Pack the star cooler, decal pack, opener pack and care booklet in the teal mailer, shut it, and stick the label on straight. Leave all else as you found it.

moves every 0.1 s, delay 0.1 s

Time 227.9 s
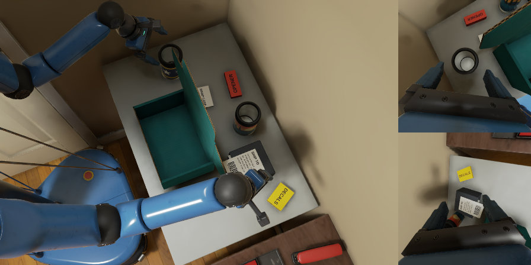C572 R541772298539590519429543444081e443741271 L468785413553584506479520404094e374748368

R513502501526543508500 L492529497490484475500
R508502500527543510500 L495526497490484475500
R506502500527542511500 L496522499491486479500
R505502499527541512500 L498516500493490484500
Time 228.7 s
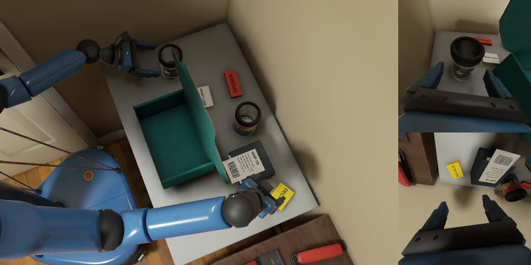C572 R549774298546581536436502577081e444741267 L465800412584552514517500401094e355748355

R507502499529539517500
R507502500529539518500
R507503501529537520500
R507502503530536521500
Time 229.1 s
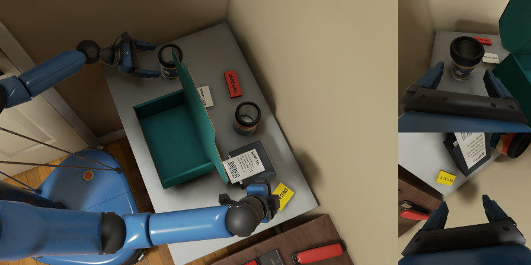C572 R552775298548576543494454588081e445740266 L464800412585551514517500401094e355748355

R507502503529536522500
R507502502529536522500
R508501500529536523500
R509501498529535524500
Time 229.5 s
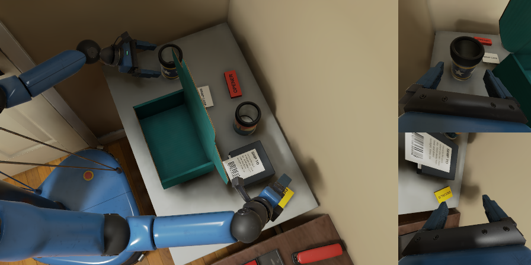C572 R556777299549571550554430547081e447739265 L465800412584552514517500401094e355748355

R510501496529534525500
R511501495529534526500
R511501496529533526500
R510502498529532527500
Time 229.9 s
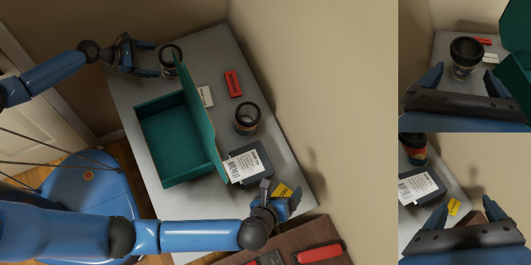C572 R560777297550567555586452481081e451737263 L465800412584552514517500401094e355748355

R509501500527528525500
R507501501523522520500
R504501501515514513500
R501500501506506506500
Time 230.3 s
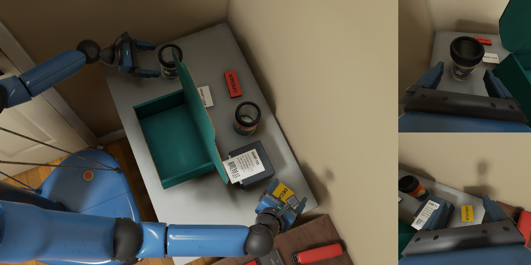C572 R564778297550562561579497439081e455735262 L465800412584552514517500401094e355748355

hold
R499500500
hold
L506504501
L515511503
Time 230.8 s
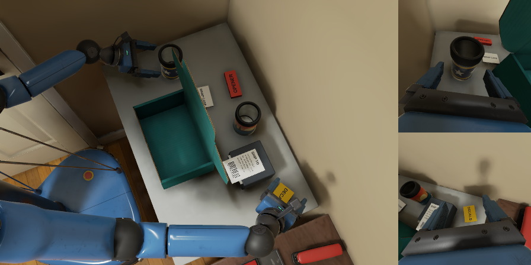C572 R564778297550562561577501437081e455735262 L465800412584552514517500401094e355748355

L521516504
L523518504
L520515504
L515511503
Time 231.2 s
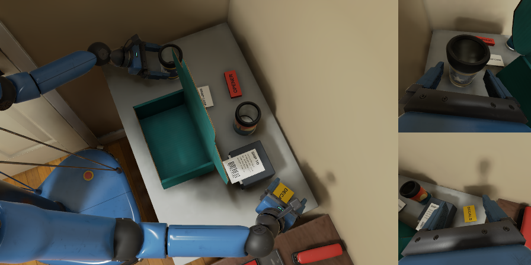C572 R564778297550562561577500437081e455735262 L473807413585551514517500401094e362749361

L512509502
L511508502
L507506501
L503502500
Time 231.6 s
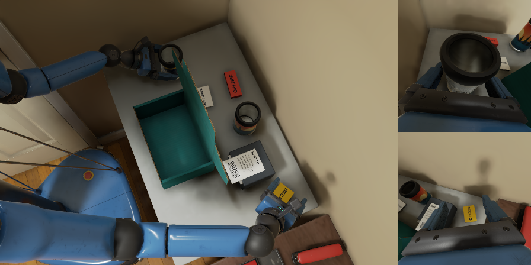C572 R564778297550562561577500437081e455735262 L479811415585551514517500401094e369749365

hold
L500499501500500500492
hold
L499500500500500500492
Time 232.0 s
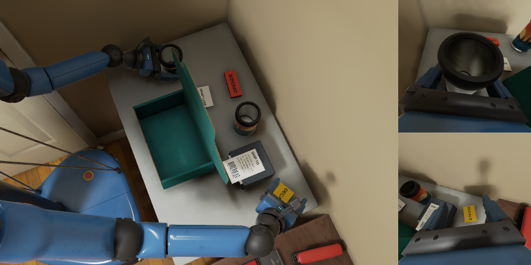C572 R564778297550562561577500437081e455735262 L480812415584552514517500401094e370749366

hold
L500500500500500500492
hold
hold
hold
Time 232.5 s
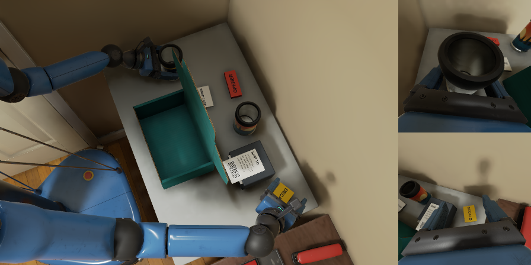C572 R564778297550562561577500437081e455735262 L480812415584552514517500401086e370749366

L500499500500500500492
hold
L500499500500500500492
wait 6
L489495498
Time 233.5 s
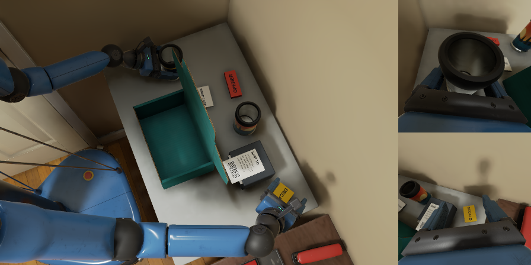C572 R564778297550562561577500437081e455735262 L480812415584552514517500401082e370749366

L478492496
L467490494
L463486493
L468476492502501500500
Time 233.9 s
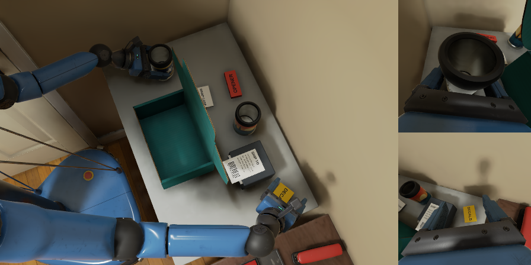C572 R564778297550562561577500437081e455735262 L469809413584552514517500401082e362749361

L478468491507504502500
L488471486517510507500
L494478480527516512500
L496482477532519514500
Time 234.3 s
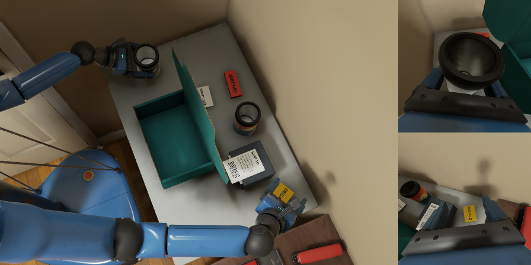C572 R564778297550562561577500437081e455735262 L460797408582556515505519402082e351748352

L496484476532521514500
L495486476530522515500
L495487477529523515500
L496488478528525516500
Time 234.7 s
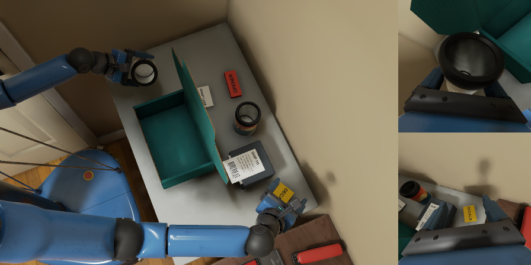C572 R564778297550562561577500437081e455735262 L458791397573565519467559426082e344746351

L497489479527526516500
L498490480525526516500
L498492480523527517500
L500493479523529516500
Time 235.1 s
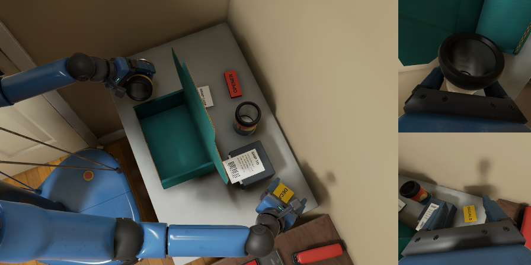C572 R564778297550562561577500437081e455735262 L457787388564574521431567474082e342746355

L503494478522530515500
L507495475522531515500
L511495473522532514500
L516497471521533513500
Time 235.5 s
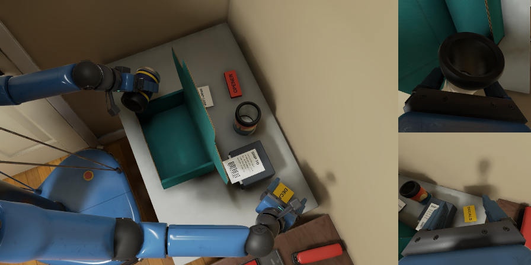C572 R564778297550562561577500437081e455735262 L459784378555581520418548531082e347747360

L519498469520534512500
L522498468520534512500
L523499469519533511500
L519499473515528508500
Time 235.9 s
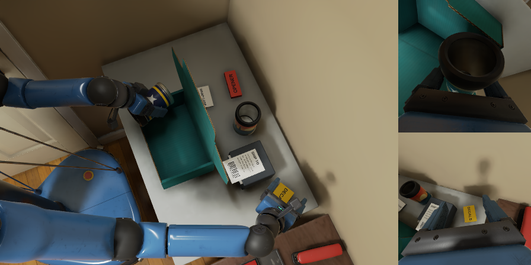C572 R564778297550562561577500437081e455735262 L468784364549585520441516579082e359749362

L513499480511521506500
L507499490506512503500
L502498497502504501500
L499499500500500500500
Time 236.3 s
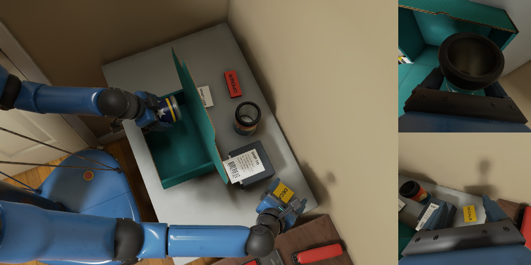C572 R564778297550562561577500437081e455735262 L473784357548586519464500593082e367749361

hold
L501501501
L509512504
L516525507
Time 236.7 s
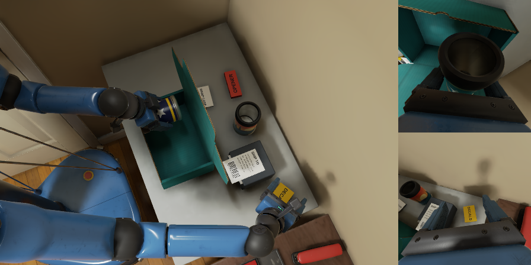C572 R564778297550562561577500437081e455735262 L474785358548586519463500593082e368749361

L514534506
L508538504
L503539501
L500537500
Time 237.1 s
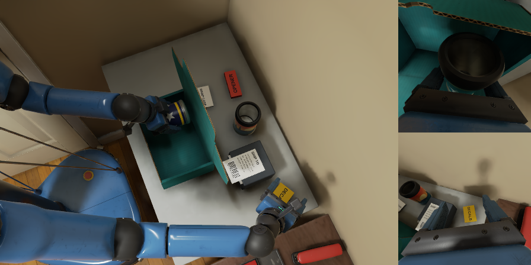C572 R564778297550562561577500437081e455735262 L479801360548586519463500593082e371749360

L498529500
L498521500
L499517500
L500515500500500500510
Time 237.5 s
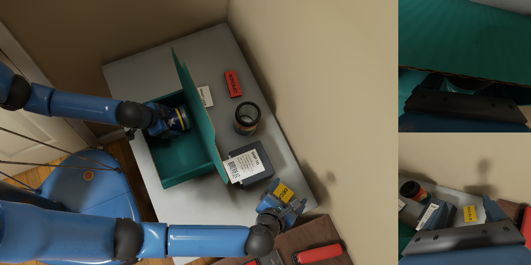C572 R564778297550562561577500437081e455735262 L479813360548586519463500593082e372748360

L500509500500500500508
hold
hold
hold
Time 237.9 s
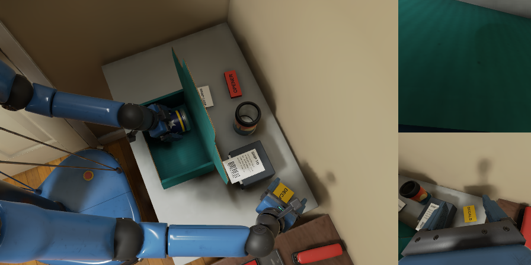C572 R564778297550562561577500437081e455735262 L479816360548586519463500593091e373748360

hold
hold
hold
hold
L500484500
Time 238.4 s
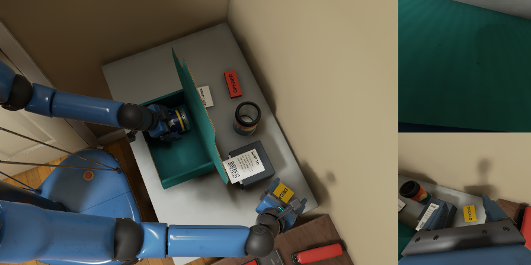C572 R564778297550562561577500437081e455735262 L479816360548586519463500593090e373748360

L500468500
L499457500
L499452501
L499450504499499499500
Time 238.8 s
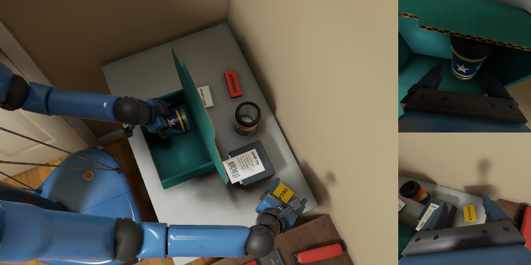C572 R564778297550562561577500437081e455735262 L479802360548586519463500593090e371749360

L498451509497496497500
L494457520493491494500
L490462530488487491500
L488465536486485489500
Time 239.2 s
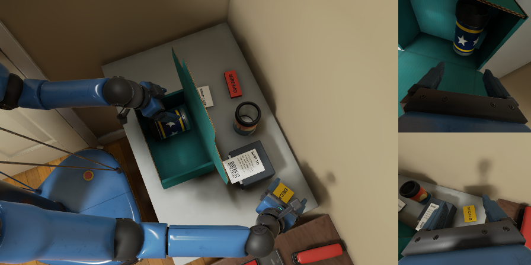C572 R564778297550562561577500437081e455735262 L477781366552584517455510589090e369749361

L489465536485485489500
L492464536483484490500
L498464535480484490500
L508465533475484491500
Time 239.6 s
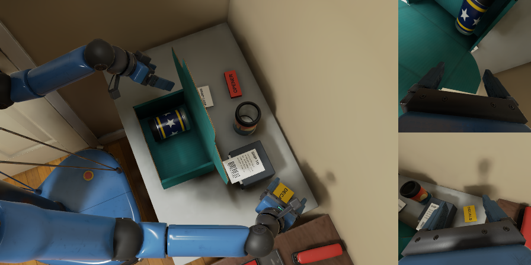C572 R564778297550562561577500437081e455735262 L472766382562578509440539570090e363749361

L518467531471483493500
L529471527469484496500
L537475521467485499500
L543480516467486502500
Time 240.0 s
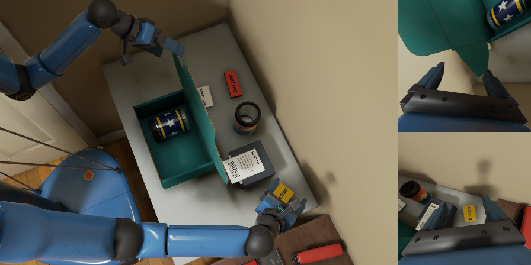C572 R564778297550562561577500437081e455735262 L482752394568572491432568529090e376748367

L546484511468487504500
L547486507468487506500
L548488505466487508500
L549492502465486510500
